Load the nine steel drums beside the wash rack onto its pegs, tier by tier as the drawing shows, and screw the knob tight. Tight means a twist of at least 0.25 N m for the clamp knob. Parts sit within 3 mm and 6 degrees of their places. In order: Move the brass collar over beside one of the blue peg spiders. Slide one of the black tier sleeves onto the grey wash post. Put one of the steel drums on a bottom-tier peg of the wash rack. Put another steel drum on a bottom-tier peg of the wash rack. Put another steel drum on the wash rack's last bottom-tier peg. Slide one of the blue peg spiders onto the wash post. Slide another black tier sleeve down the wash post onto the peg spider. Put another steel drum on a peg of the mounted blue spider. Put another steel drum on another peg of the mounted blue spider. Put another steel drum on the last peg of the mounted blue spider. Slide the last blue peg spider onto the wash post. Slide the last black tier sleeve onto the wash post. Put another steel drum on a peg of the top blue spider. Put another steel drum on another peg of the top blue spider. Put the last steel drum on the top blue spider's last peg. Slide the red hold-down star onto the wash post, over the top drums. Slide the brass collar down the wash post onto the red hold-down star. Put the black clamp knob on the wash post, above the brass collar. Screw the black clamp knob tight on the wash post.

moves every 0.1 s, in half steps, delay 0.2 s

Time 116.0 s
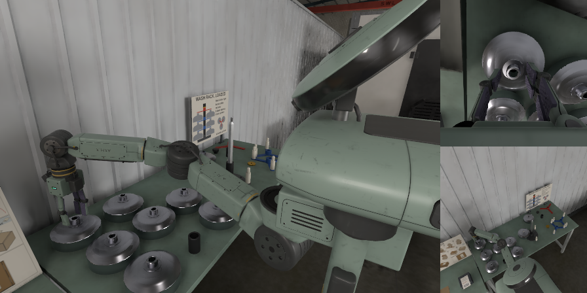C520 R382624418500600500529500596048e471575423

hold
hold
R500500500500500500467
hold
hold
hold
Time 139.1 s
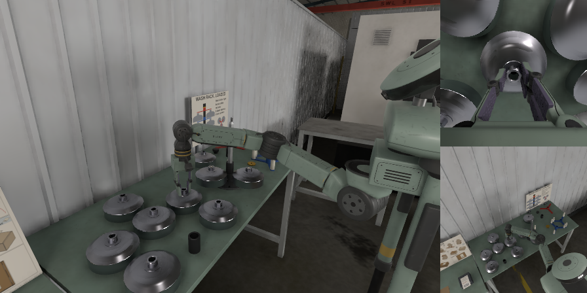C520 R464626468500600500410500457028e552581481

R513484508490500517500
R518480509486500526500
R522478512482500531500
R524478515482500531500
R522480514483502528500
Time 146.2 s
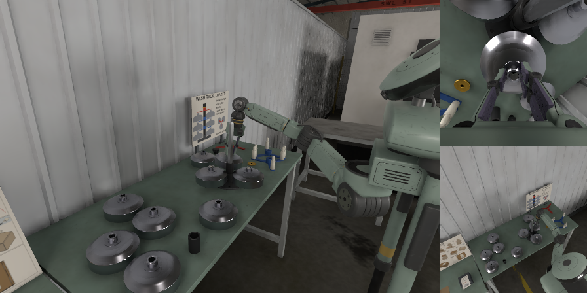C520 R515613545485599496404484477028e597581502

R499506498504500488500
R499506498503500491500
R501502497503500493500
R502500499502500496500
hold
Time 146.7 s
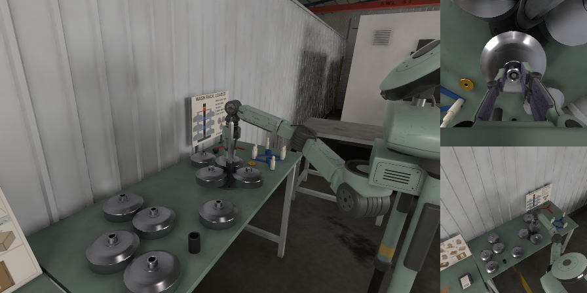C520 R514617545497600499403497477028e590580500

hold
R502490499499500503500
hold
hold
R500490500502500499500
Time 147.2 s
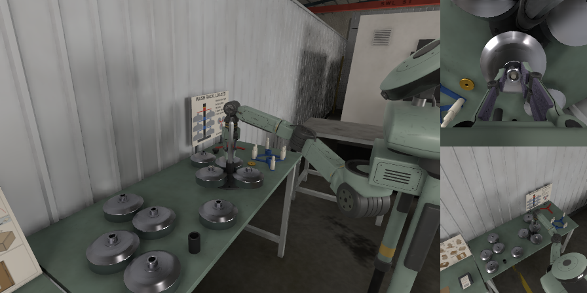C520 R514618545498600500403498477028e590580500

R502488499499500503500
hold
hold
hold
hold
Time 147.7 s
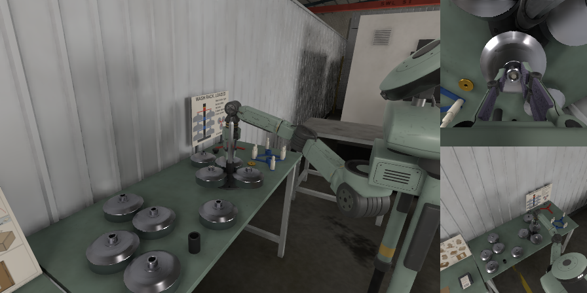C520 R514618545497600499403497477028e591581501

R501498497501500497520
hold
hold
R501504502
hold
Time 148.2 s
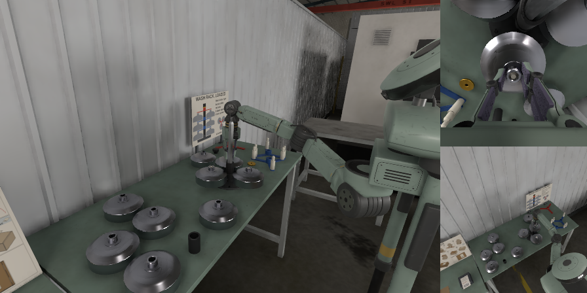C520 R514617545498600500403498477034e590580500

hold
R500494500501500497500
R500482500501500494500
R504468499499506496494
R514456503497516499500
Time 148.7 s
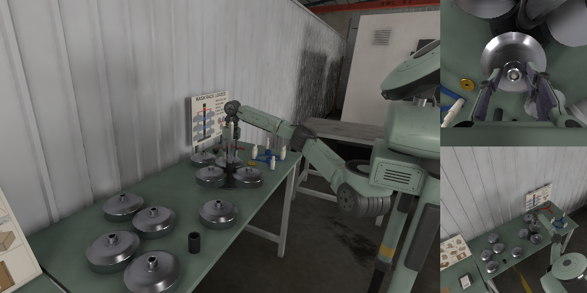C520 R514617545498600499403498477048e589580500

R533460506493536500500
R556478511487562499500
R574492513484582501500
R579500514482588505500e584496513
R579502514481590508500e598494509
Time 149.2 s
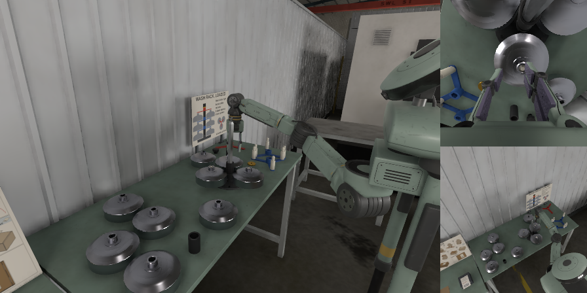C520 R521609546499600494400500504042e590576499

R579500514482592510500e608506507
R581500516485592513500e619514502
R583502516487594516500
R582500517491592518500
R579500517493592519500
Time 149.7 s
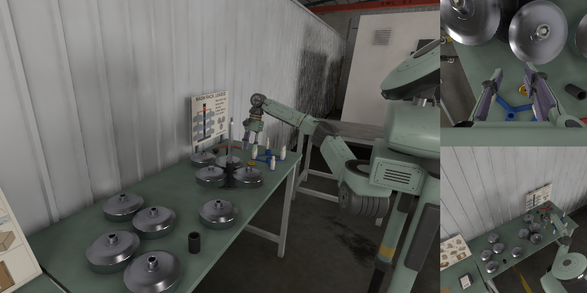C520 R542609550483598486435499576042e617577502

R580500518496592519500
R582500517499590520500
R574506517501584519500
R563516515501572516500
R544526511502550511500
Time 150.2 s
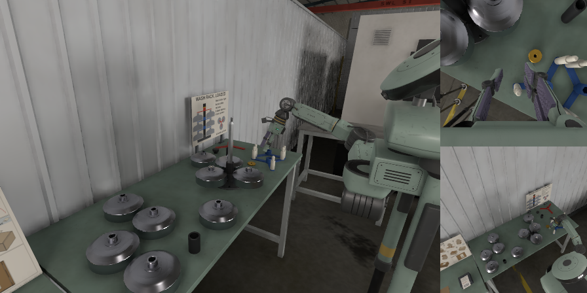C520 R563609555461592507515498599042e651579493

R523530506502524506500
R508524502501508502500
R503514501
hold
R500500500
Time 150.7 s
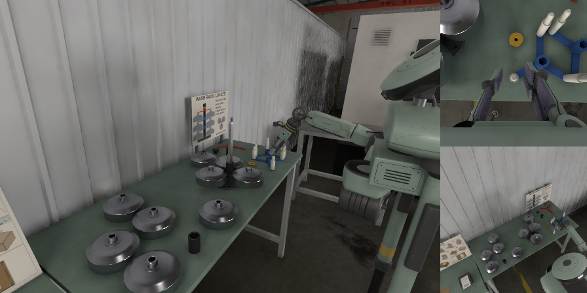C520 R573615557459588525552500586042e665582485

hold
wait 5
R498502501
hold
R500500500
hold
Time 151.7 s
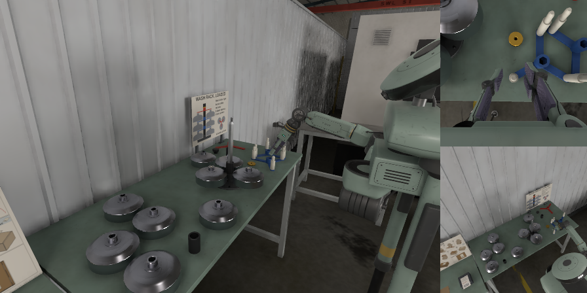C520 R573616558460588525552500586042e665582485

R500500500
R500510500
R500522500
R500534500500502500500
R500542500
R500546500
R500548500
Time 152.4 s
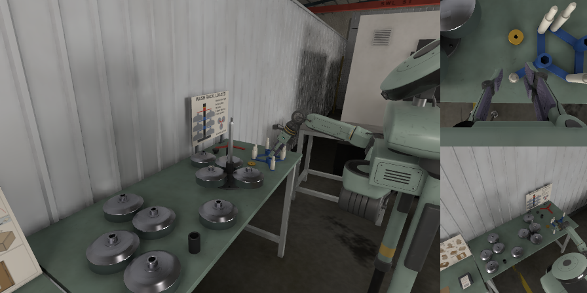C520 R573620557460588525552500585042e666583485

R498546501
R500544500
R500536500
R500526500
R500514500497500499500
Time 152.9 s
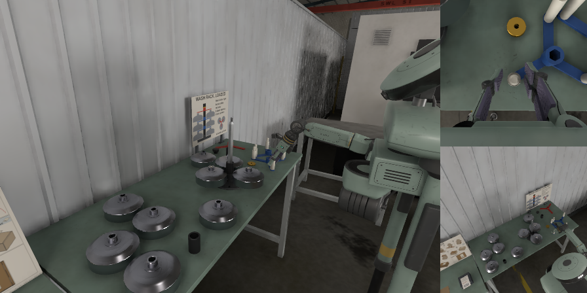C520 R573632558460588525552500585042e667589485

R500504500499500498468
R500500500500500500500
hold
R500500500
hold
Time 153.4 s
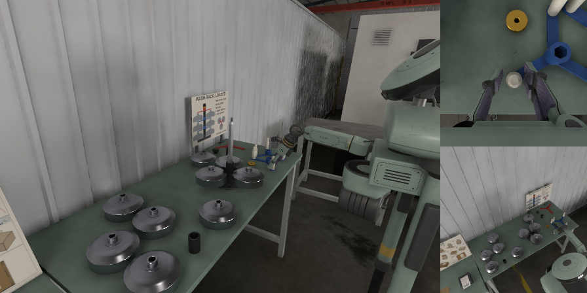C520 R573636558460588524552500585039e667591485

hold
hold
hold
R500498500
R500486500
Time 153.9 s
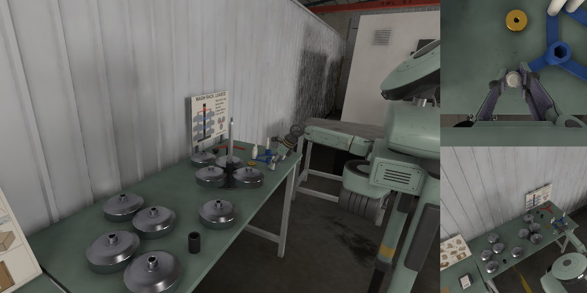C520 R573636558460588524552500585023e667591485

R499466498
R497436495500496500500
R491408490504492499500
R475392471504478499500
R463384455504464499500
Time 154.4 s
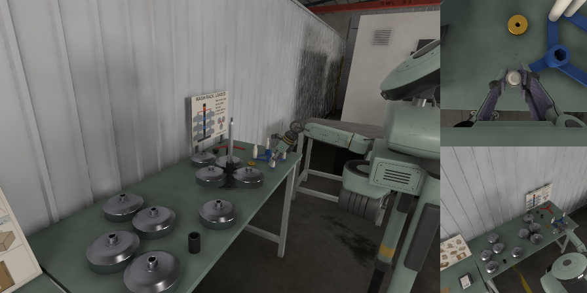C520 R573632557460589522552502585023e666588486

R456386445504458499500
R455388444506458501500
R453386440504456502500
R455390444504456502500
R455390444505456504500
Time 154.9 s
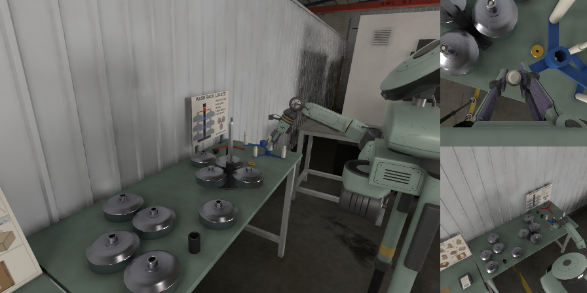C520 R563601546455589509523502597023e659577488

R454388442505458504500
R454388442506460506500
R454388442507460510500
R457396447508462512500
R458406449507466510500e435476508
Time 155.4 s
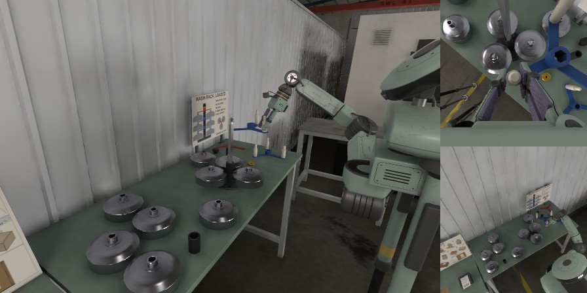C520 R551572530453588491483501598023e643566492

R462430451506474508500e447486507
R461454454503484508500e466492504
R463476453501492504500e481494501
R463492453500494500500e484494498
R469500461500494493500
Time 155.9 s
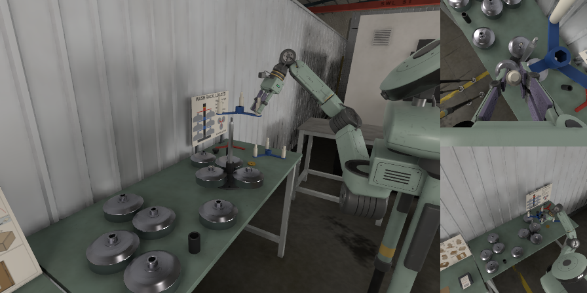C520 R541551516452585480457496590023e627559493

R478500471501494487500
R490496485502498492500
R498496494503500501500
hold
R501496502503500505500
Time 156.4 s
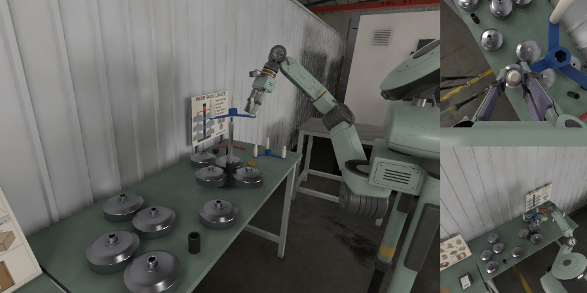C520 R533551507460589477452502588023e620555492

R500496500503500505500
R500496500
hold
hold
R500500500502498506500
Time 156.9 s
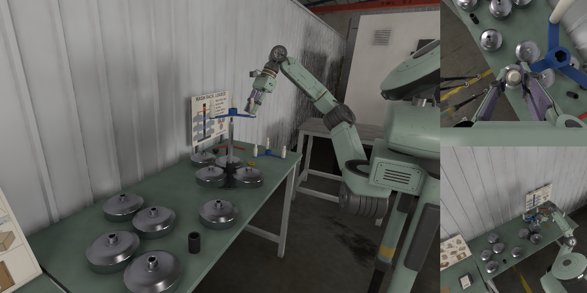C520 R534551507459588478453500588023e621556492

R502502499501494509500
R502508499501490512500
R502514499499488513500
R502520499500492510500
R503524501502496506500
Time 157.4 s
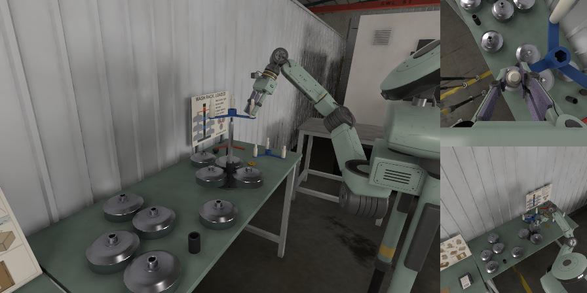C520 R534552507456586475448499585023e622558494

R502528499
R500530500
R501530502
R501534502
R500544500
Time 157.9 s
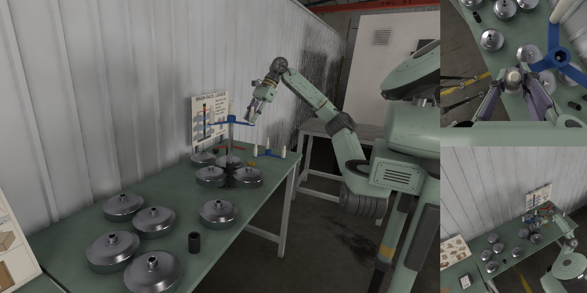C520 R534561507455585473445498584023e626565496

R500556500
R500568500
R500570500
R500574500
R501576502
